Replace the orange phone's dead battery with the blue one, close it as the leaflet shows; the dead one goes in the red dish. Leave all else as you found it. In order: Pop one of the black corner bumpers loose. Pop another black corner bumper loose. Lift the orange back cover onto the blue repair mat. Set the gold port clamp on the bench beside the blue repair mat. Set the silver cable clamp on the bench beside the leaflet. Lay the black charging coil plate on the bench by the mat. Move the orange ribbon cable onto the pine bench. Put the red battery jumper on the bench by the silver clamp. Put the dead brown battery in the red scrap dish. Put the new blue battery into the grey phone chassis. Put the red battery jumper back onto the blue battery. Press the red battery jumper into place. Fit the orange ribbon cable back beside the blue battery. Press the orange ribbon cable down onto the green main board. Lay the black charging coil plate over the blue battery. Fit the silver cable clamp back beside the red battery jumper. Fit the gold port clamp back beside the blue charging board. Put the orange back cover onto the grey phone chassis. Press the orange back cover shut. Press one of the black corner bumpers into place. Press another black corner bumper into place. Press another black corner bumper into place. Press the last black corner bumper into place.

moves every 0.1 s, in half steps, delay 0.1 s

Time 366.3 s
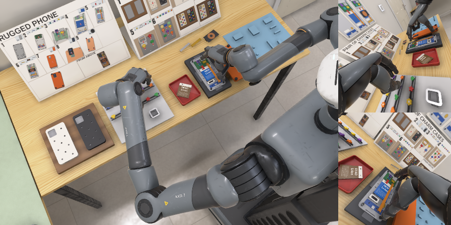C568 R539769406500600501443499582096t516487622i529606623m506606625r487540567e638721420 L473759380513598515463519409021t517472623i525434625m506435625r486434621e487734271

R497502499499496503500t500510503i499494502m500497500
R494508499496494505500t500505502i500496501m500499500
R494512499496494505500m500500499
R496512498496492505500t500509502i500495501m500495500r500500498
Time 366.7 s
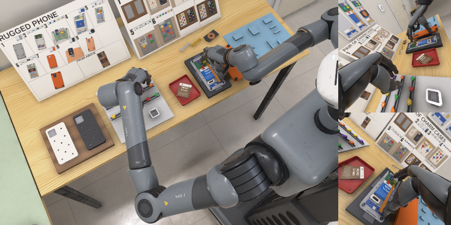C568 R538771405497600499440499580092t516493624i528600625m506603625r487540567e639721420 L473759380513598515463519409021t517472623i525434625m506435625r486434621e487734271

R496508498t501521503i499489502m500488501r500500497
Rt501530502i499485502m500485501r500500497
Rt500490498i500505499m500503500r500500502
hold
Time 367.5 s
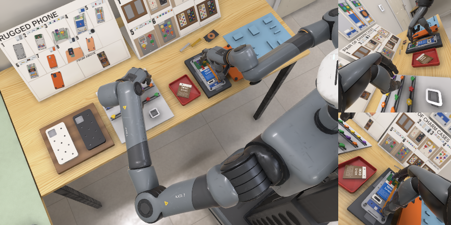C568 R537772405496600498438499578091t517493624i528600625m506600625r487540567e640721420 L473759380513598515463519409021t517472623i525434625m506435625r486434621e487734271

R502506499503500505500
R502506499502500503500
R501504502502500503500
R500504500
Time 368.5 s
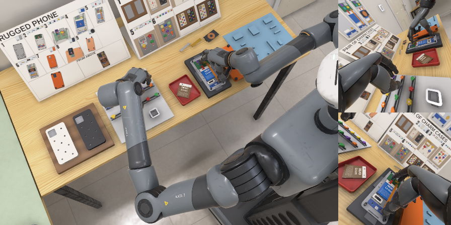C568 R537773405492600500438495578091t517493624i528600625m506601625r487540567e642723419 L473759380513598515463519409021t517472623i525434625m506435625r486434621e487734271

hold
R500502500
R500502500
hold
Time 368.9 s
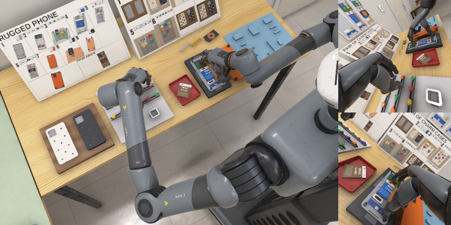C568 R537774405492600502438494578091t517493624i528600625m506601625r487540567e642723419 L473759380513598515463519409021t517472623i525434625m506435625r486434621e487734271

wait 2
R500502500
R498504501
R498504501
hold
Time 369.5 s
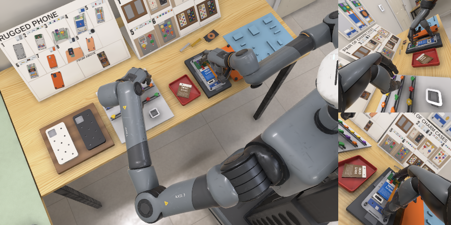C568 R537774405492600502438494578091t517493624i528600625m506601625r487540567e641723418 L473759380513598515463519409021t517472623i525434625m506435625r486434621e487734271

R500504500
hold
R500504500
hold
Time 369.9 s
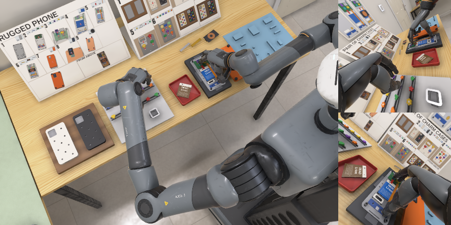C568 R537775405492600501438494578092t517492624i528600625m506601625r487540567e641723418 L473759380513598515463519409021t517472623i525434625m506435625r486434621e487734271

Rt500501500
hold
hold
R501502502
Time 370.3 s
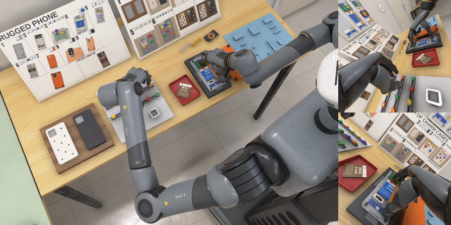C568 R537775405492600501438494578092t516492623i528601625m506601625r487540567e641723418 L473759380513598515463519409021t517472623i525434625m506435625r486434621e487734271

R501502502501498502500
Rt501502501
R503504501501498502500
hold
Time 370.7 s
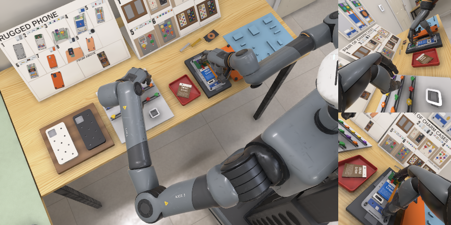C568 R537775405491600501437493577092t517492624i528601625m506601625r487540567e642723418 L473759380513598515463519409021t517472623i525434625m506435625r486434621e487734271

R501504502
hold
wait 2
R501504502499498498500t499502501
hold
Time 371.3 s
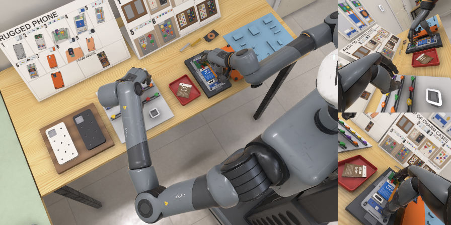C568 R537775405492600501436494577091t518493624i529601625m506601625r487540567e642723418 L473759380513598515463519409021t517472623i525434625m506435625r486434621e487734271

R502504503500498500500t499502500
R502504503500496500500
hold
hold
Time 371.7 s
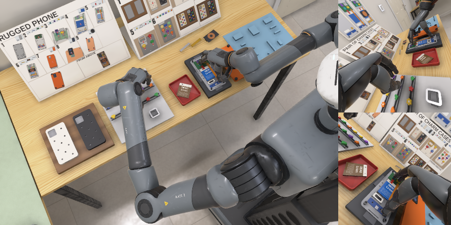C568 R537775406492600500435495576091t518493623i529601625m506601625r487540567e643722419 L473759380513598515463519409021t517472623i525434625m506435625r486434621e487734271

Rt498502500
Rt498502499
Rt498500499
R503502501t497497498
Rt497495498
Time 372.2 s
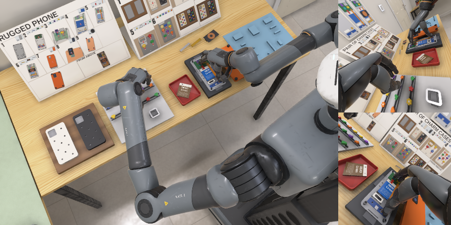C568 R537775406492600500435495576091t517493622i529601625m506601625r487540567e643722419 L473759380513598515463519409021t517472623i525434625m506435625r486434621e487734271

R500502500499502498500t498496498
R500504500498504497500
R498508501498502497500t501500501e492496503
R498512501495502496500t502502503
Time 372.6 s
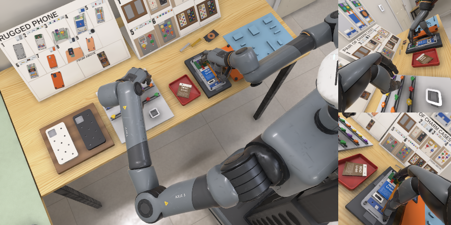C568 R537775406493600499436496577095t515489621i529601625m506601624r487540567e642722419 L473759380513598515463519409021t517472623i525434625m506435625r486434621e487734271

R501516502492500496500t502503502
R501520502491500494500t502503501
R499524503490500492500t502504501m500499501
R499528503490500492500t501504500i500499499
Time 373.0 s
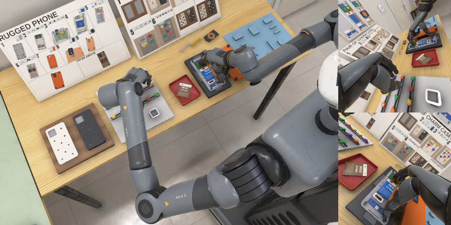C568 R537776406495600497436499577093t517492623i528601625m506601623r487540567e641722419 L474759380513598515463519409021t517472623i525434625m506435625r486434621e487734271

Rt501502500
Rt500501499
R503528501490500492500t500498499m500500502
Rt499496498
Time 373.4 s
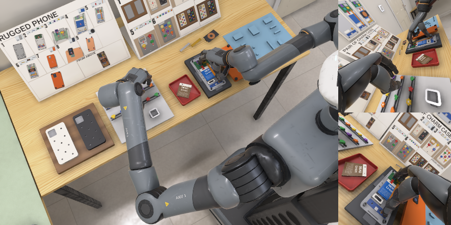C568 R537776406495600497436499577091t517493622i528600624m506600623r487540567e641722419 L474759380513598515463519409021t517472623i525434625m506435625r486434621e487734271

Rt499498501i500500501m500500503
Rt500501502
Rm500501503
R503526501486500490500t500502501m500501503
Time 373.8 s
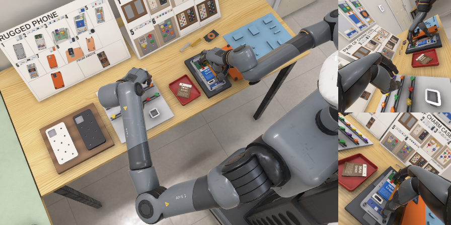C568 R537775406495600497436499577092t517491623i528600625m506600624r487540567e641722419 L474759380513598516463519409021t517472623i525434625m506435625r486434621e487734271

R501522502484500487500
R501516502
R503514501
R504510499492500496500
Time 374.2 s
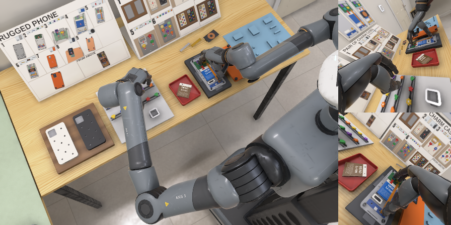C568 R537774406499600494436504577090t517493624i528600625m506600625r487540567e640721420 L474759380513598515463519409021t517472623i525434625m506435625r486434621e487734271

R503504498494500499500
R502500499497500499500m500501501
R500496500499502498500
R500490500501510502500
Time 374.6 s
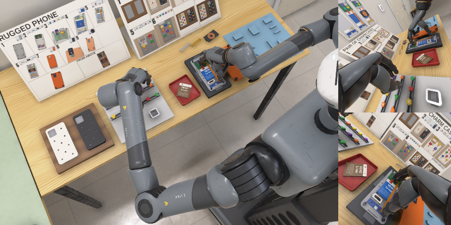C568 R537774406499600494437504577091t517493624i528600625m506601626r487540567e640721420 L473759380513598515463519409021t517472623i525434625m506435625r486434621e487734271

R501482497503518505500m500500499
R499480496505520504500m500499498
R499482496504518502500
R499490498504512502500e487500502
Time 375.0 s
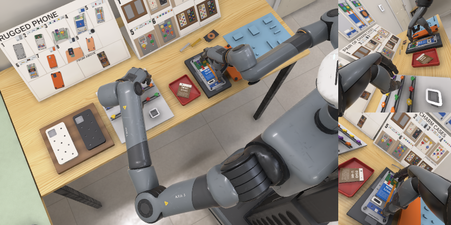C568 R537771406495600497446500584091t517493624i528600625m506601625r487540567e639722419 L473759380513598515463519409021t517472623i525434625m506435625r486434621e487734271

hold
hold
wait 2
Ri500501500m500494500
Rt500498499i500503499m500473494
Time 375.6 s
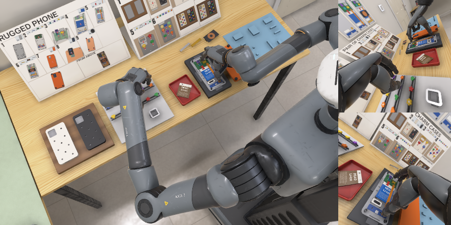C568 R537770405494600498450498586091t517493624i528600625m506600625r487540567e637722420 L473759380513598515463519409021t517472623i525434625m506435625r486434621e487734271

Rt500496499i500504499m500451473
Rt500495499i500504499m500454458
Rt500496499m500474463
hold
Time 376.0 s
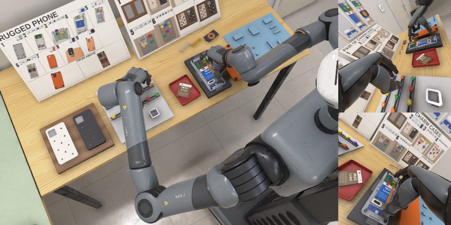C568 R537770406494600498450499586071t517489622i529605624m506548590r487540567e637722420 L473759380513598515463519409021t517472623i525434625m506435625r486434621e487734271

Rm500498493
Rm500499495
R502500506t500502501i499493501m500500496
R504502538499504498500t500508502i499488501
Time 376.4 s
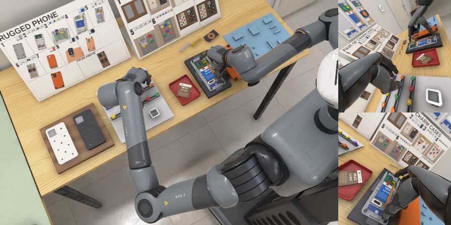C568 R537770406494600498449499586071t517487622i529605624m506544577r487540567e637722420 L473759380513598515463519409021t517472623i525434625m506435625r486434621e487734271

R505506573501508497500t500511502i498486499
R504508590501510497500t500511501i499488494
R507506594501510497500t500510497i499487487
R505506592503510498500t500510492i499488486e510478508
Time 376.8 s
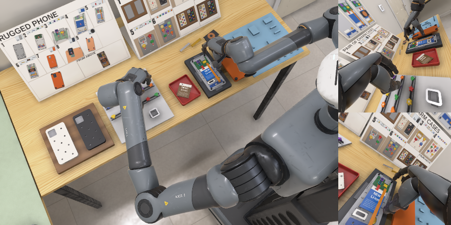C568 R538771421497600499455500589049t517500624i527586621m506544575r487540567e641719421 L473759380513598515463519409021t517472623i525434625m506435625r486434621e487734271

R505506592503510498500t500511486i500497493
R507506591502510496500t500511488i500499498
R506506589501508497500t500502501i500498498m500500499r500500499
R504510576502508499500t500498501i500498498m500499500r500501500
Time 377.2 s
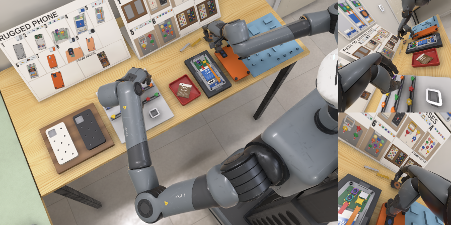C568 R540773442499600500461500592031t517514611i527578611m506544575r487540567e641715422 L473759380513598515463519409021t517472623i525434625m506435625r486434621e487734271

R503516555t500499499i500501500m500499500r500500501
R501522528503502501500t501505495i500498500m500500499r500500499
R503528508t500501497i500499500m500501500r500499500
R502532499t500499500i500500499
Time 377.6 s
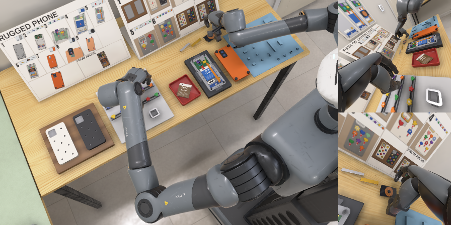C568 R540776452500600501464499593030t517514611i527577609m506543575r487540567e640716422 L473759380513598515463519409021t517472623i525434625m506435625r486434621e487734271

R499532498t500503499i500497499m500500499r500500499
R500518500t500501498i500501500m500500501r500501500
Rt500501500i500498500m500499500
Rt500503499i500497499m500500498r500500499
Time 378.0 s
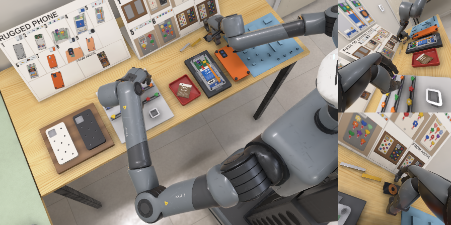C568 R540782452500600501464499593028t517516609i527575609m506544575r487540566e640719421 L473759380513598515463519409021t517472623i525434625m506435625r486434621e487734271

R500500500t500501498i500501500m500500501r500500501
Rt500500498m500500501
Rr500500501
hold
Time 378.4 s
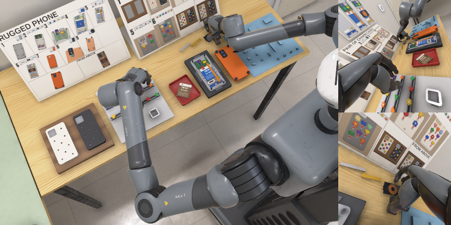C568 R540782452499600501464499593027t517517608i527576609m506544575r487540567e640719421 L473759380513598515463519409021t517472623i525434625m506435625r486434621e487734271

hold
hold
R500484500e499486506
R500470500
R500468500
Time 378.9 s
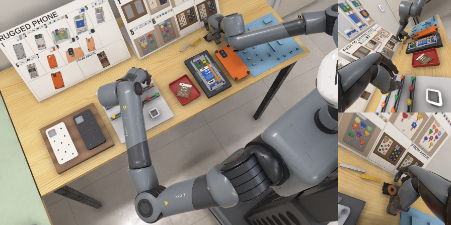C568 R540779452499600501464498593027t517516608i527576609m506544575r487540567e640717422 L473759380513598515463519409021t517472623i525434625m506435625r486434621e487734271

R501478497
R500496500
R500516500
R500528500
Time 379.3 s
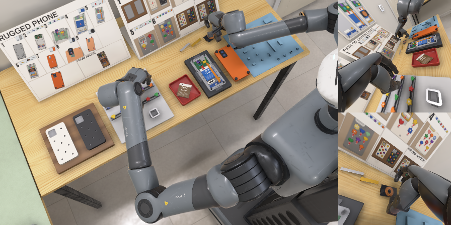C568 R540778452499600501464499593027t517516608i527576609m506544575r487540567e640716422 L473759380513598515463519409021t517472623i525434625m506435625r486434621e487734271

R500530500
R500520500
hold
hold
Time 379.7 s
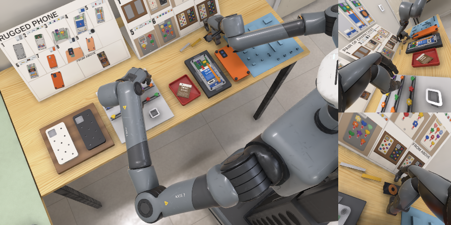C568 R540782452499600501464499593027t517516608i527576609m506544575r487540567e640718421 L473759380513598515463519409021t517472623i525434625m506435625r486434621e487734271

R502504503500490500500
R503508508497478499500
R502510511497476499500
R501510509498478501500
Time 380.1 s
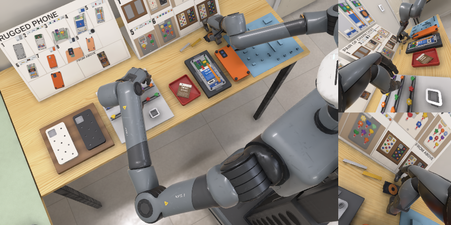C568 R540783453500600500453500588027t517516608i527576609m506544575r487540567e642717421 L473759380513598515463519409021t517472623i525434625m506435625r486434621e487734271

R501512504498486501500
R498512501498494501500
hold
hold
